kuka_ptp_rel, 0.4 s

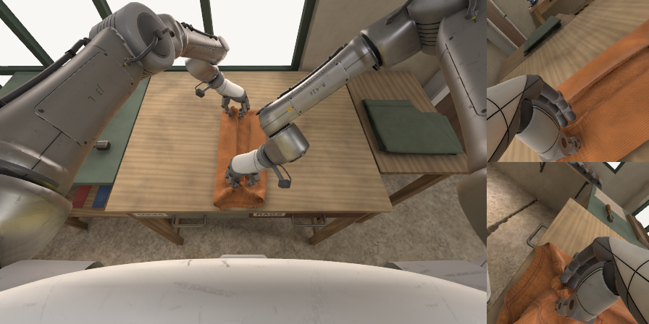R joints 94 34 -118 114 -143 14 -128, 407 1 838, 0 0 -100, 7 100 0, 24, tips 15 31 134, 25 71 135, 7 71 135, -12 71 132. L joints 91 13 -138 39 -164 -51 -99, 716 32 828, 0 0 -100, 5 100 0, 24, tips 15 -30 134, 25 -71 135, 6 -71 136, -12 -71 131. Torso joints 763. Base. Head 0 59. Camera 125 0 1445, 51 0 -86, 0 -100 0

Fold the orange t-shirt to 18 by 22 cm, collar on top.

R: PTP_REL {A1 -0.51, A2 2.78, A3 -0.76, A4 0.49, A5 2.13, A6 -1.40, A7 -4.24}
R: GRIP(23.8)
L: PTP_REL {A1 -0.05, A2 -1.64, A3 0.12, A4 -1.39, A5 -0.22, A6 0.03, A7 1.35}
L: GRIP(24.6)
SET_torso({t1 4.8})
